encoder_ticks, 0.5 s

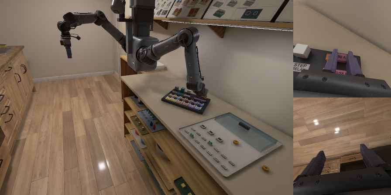R joints 136 5 -132 70 -75 55 145, 566 -113 279, 0 0 -100, 0 100 0, 94. L joints 27 130 -130 115 -53 13 86, -340 469 69, -72 -45 -53, -53 85 0, 27. Torso joints 599. Base. Camera 510 1234 572, -38 -79 -47, -91 41 5
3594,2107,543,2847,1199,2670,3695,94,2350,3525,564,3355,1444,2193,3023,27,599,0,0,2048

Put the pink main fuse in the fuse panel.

3594,2107,543,2847,1199,2670,3695,94,2367,3503,549,3345,1451,2189,3037,0,599,0,0,2048
